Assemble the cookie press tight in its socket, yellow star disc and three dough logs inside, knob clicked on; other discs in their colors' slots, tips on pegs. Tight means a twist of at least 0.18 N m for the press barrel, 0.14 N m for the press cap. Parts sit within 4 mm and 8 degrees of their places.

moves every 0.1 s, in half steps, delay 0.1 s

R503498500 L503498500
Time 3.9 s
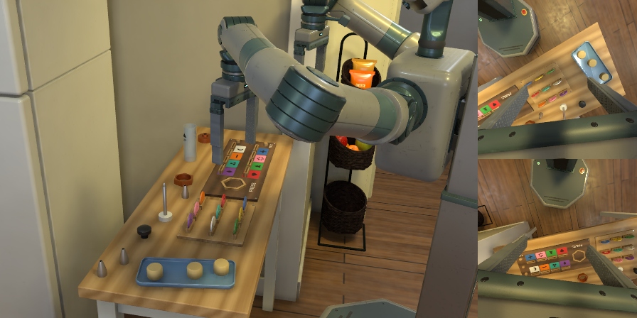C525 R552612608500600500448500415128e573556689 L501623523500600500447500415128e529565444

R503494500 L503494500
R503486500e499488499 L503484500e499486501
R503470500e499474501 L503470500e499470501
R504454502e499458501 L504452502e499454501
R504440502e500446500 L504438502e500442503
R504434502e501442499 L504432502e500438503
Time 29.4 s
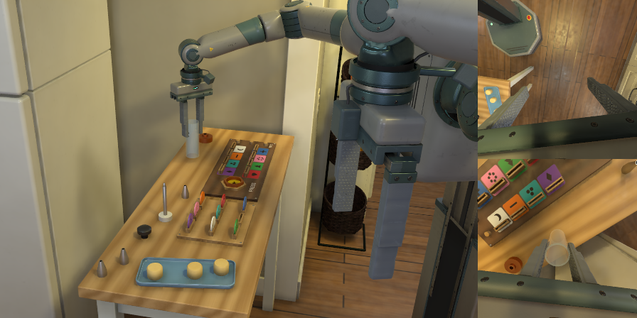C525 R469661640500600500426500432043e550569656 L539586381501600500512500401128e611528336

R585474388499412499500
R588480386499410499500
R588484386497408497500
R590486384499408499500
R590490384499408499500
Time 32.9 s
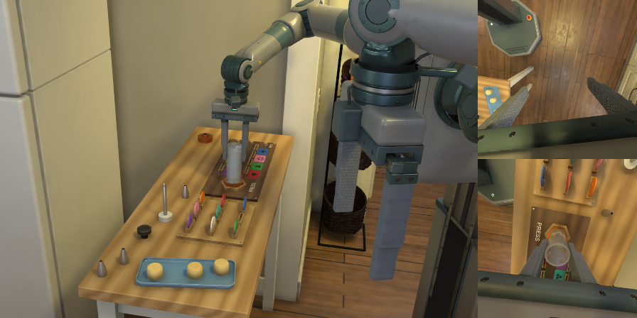C525 R501662598499600500403499525043e556570658 L539586380500600500512500401128e611528336

R504502499501650499500
R503502500500650500500
R503502500500650500500e497500500
R503502500500650500500
R501502499499652499500
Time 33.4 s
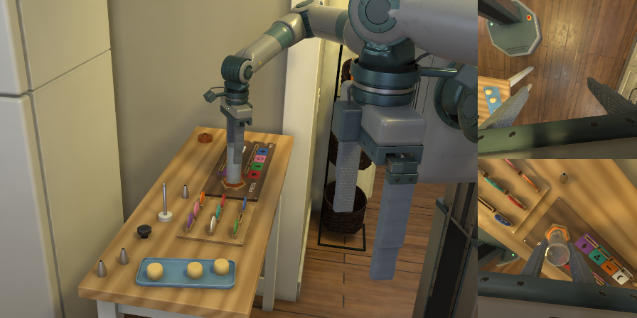C525 R501663598499600500481500598043e556570658 L539586380500600500512500401128e611528336

R501502499500652497500
R501502499500652500500
R501502499500650500500
R503502500500650500500e496500498
R503502500499652499500
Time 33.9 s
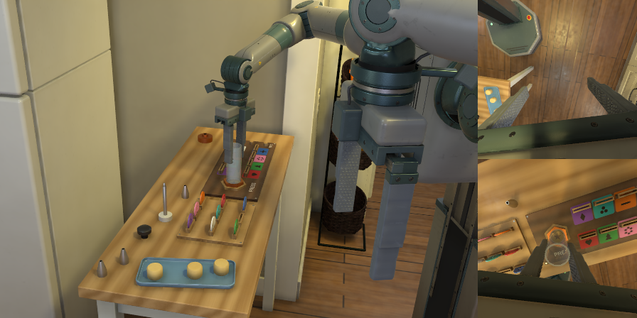C525 R501663598499600500575500566043e556571658 L539586380500600500512500401128e611528336

R503502500499652499500
R501502499499636499500
R501502499500610500500
R501500499500570500500
R503500500499538499500
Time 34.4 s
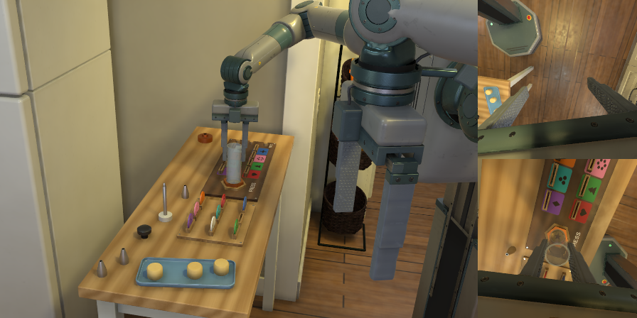C525 R501663598499600501599501487043e555571658 L539586380500600500512500401128e611528336

hold
hold
hold
hold
R503502500500500500513
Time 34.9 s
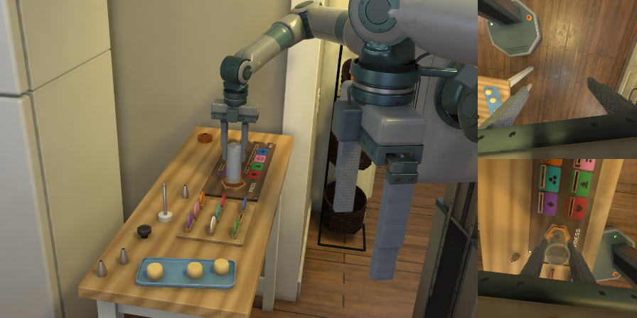C525 R501663598500600500598500480043e556571658 L539586380500600500512500401128e611528336

hold
hold
R501498499
R501498499500488500500
R501498499500448500500
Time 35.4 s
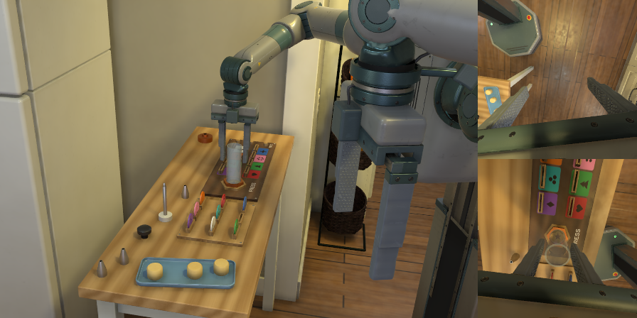C525 R501663598500600500598500481056e555571658 L539586380500600500512500401128e611528336

R503498500499404499500
R503498500499372499500e499496501
R503498500499356499500
R503498500499350501500
R503498500499348501500
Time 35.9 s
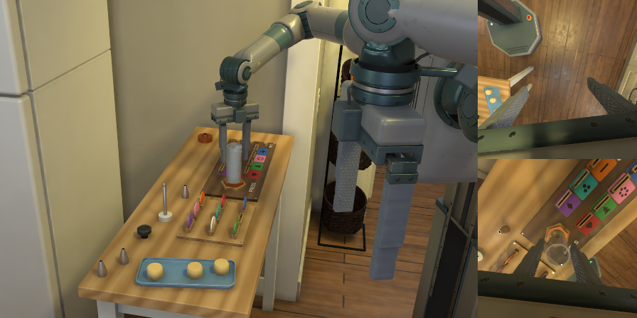C525 R501663597500600500582500558056e555571658 L539586380500600500512500401128e611528336

R503498500499348501500
R503498500500348500500e493494498
R500498500500348500500
R500498500500348500500
R501498501500348500500
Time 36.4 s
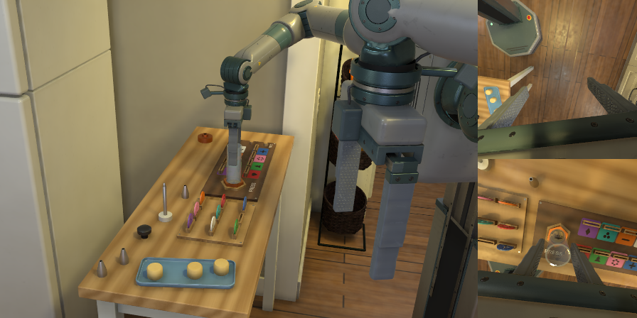C525 R501663597500600501491499600056e555570658 L539586380500600500512500401128e611528336

R503498500499348499500
R503498500499346499500
R503498500497346500500
R500500500499348501500
R501500501499348501500
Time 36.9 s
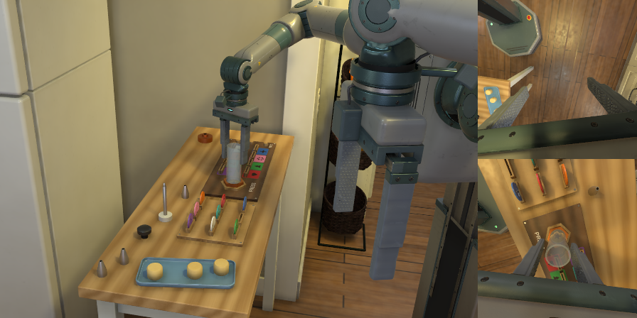C525 R501663598500600500409500541056e555570658 L539586380500600500512500401128e611528336

R501500501500348500500e493494498
R503498500500348500500
R501498499500348500500
R503498500500348500500
R501498501500348500500
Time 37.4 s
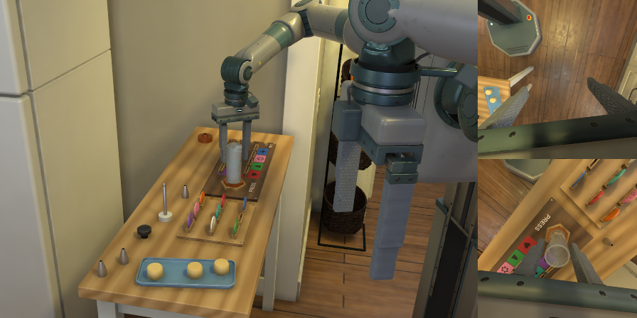C525 R501663597499600500419500442056e555570658 L539586380500600500512500401128e611528336

R501498501500348500500
R501498501500348500500
R503498500500352500500
R503498500500374500500
R501498499500402500500
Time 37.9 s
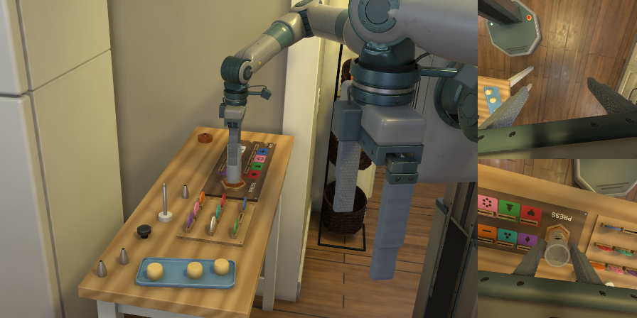C525 R501663598500600500507500400056e556570658 L539586380500600500512500401128e611528336

R500500500500440500500
R500500500500470500460
R501500501500488500460
R503498500500496500460
R503498500500498500490
